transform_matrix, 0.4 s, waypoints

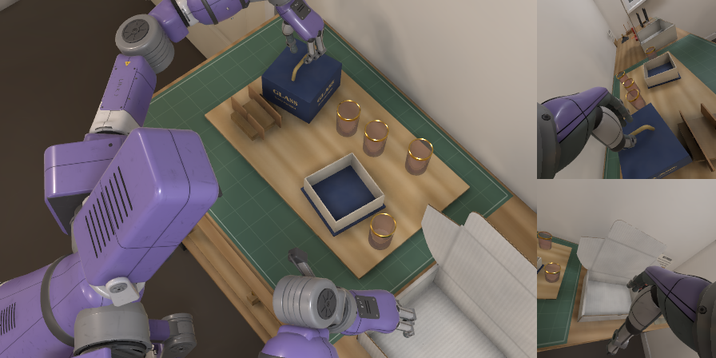R 492 -139 300, 0 0 -100, 100 0 0, 96, tips 15 -12 123, 21 106 124, 4 106 125, -13 107 122. L 500 521 156, 0 0 -100, -72 70 0, 23, tips 15 -28 124, 24 -66 125, 7 -66 125, -10 -40 66. Base. Camera 316 -478 1463, 4 47 -88, 99 -15 -3
right matrix: 0.000 1.000 0.001 0.492 1.000 0.000 0.000 -0.139 0.000 0.001 -1.000 0.300; gripper: 0.096; thumb: 0.015 -0.012 0.123; index: 0.021 0.106 0.124; middle: 0.004 0.106 0.125; ring: -0.013 0.107 0.122
left matrix: -0.695 -0.719 -0.003 0.500 -0.719 0.695 -0.005 0.521 0.005 -0.001 -1.000 0.156; gripper: 0.023; thumb: 0.015 -0.028 0.124; index: 0.024 -0.066 0.125; middle: 0.007 -0.066 0.125; ring: -0.010 -0.040 0.066
base: 0.000 0.000 0.000

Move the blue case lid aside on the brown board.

right matrix: -0.001 1.000 0.001 0.492 1.000 0.001 0.000 -0.139 0.000 0.001 -1.000 0.300
left matrix: -0.696 -0.719 0.003 0.501 -0.719 0.696 0.001 0.520 -0.003 -0.001 -1.000 0.125
